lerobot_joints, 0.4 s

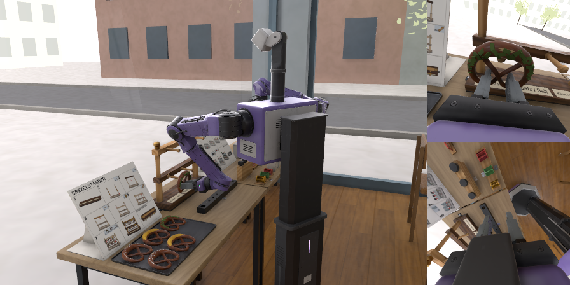R joints 80 61 118 118 40 142 -107, 432 -239 373, 0 0 -100, -95 -32 0, 35. L joints 85 21 27 118 -50 153 99, 422 266 117, 83 51 -20, 52 -85 0, 33. Torso joints 824. Base. Camera -1174 1157 792, 81 -54 -24, -56 -83 -1
{"right_j1.pos": 80.4, "right_j2.pos": 60.6, "right_j3.pos": 118.2, "right_j4.pos": 117.6, "right_j5.pos": 40.2, "right_j6.pos": 141.6, "right_j7.pos": -106.7, "right_grip.pos": 37, "left_j1.pos": 85.3, "left_j2.pos": 20.5, "left_j3.pos": 26.6, "left_j4.pos": 117.6, "left_j5.pos": -49.9, "left_j6.pos": 152.8, "left_j7.pos": 98.7, "left_grip.pos": 35, "t1.pos": 824.0, "forward.pos": 0.0, "left.pos": 0.0, "turn_left.pos": 0.0}

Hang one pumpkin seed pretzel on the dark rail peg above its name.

{"right_j1.pos": 80.4, "right_j2.pos": 60.7, "right_j3.pos": 118.3, "right_j4.pos": 117.7, "right_j5.pos": 40.2, "right_j6.pos": 141.5, "right_j7.pos": -106.8, "right_grip.pos": 37, "left_j1.pos": 84.9, "left_j2.pos": 30.3, "left_j3.pos": 30.5, "left_j4.pos": 113.4, "left_j5.pos": -47.8, "left_j6.pos": 137.7, "left_j7.pos": 101.9, "left_grip.pos": 32, "t1.pos": 824.0, "forward.pos": 0.0, "left.pos": 0.0, "turn_left.pos": 0.0}
